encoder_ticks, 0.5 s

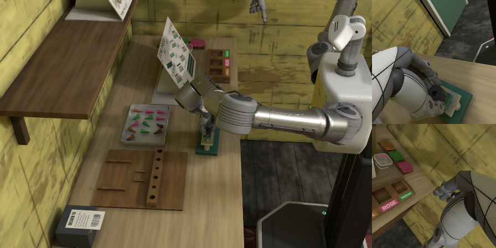R joints 72 134 -58 111 -93 86 -115, 347 -609 332, 0 0 -100, 42 -91 0, 104, tips 9 -10 133, 25 112 135, 7 113 135, -11 113 131. L joints 103 49 -96 105 143 -53 -70, 529 32 122, 1 0 -100, 56 83 1, 27, tips 15 -28 135, 26 -70 135, 7 -71 136, -11 -43 71. Torso joints 639. Base. Camera 447 1371 1189, 10 -78 -61, -99 -12 0
2865,3568,1394,3313,993,3026,737,104,9,-10,133,25,112,135,7,113,135,-11,113,131,3223,2604,955,3244,3670,1443,1251,27,15,-28,135,26,-70,135,7,-71,136,-11,-43,71,639,0,0,2048

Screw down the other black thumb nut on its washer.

2866,3570,1394,3313,994,3026,736,104,9,-10,133,25,112,135,7,113,135,-11,113,131,3177,2427,1063,3069,3608,968,746,10,17,-45,130,25,-63,133,7,-63,133,-11,-43,66,638,0,0,2048
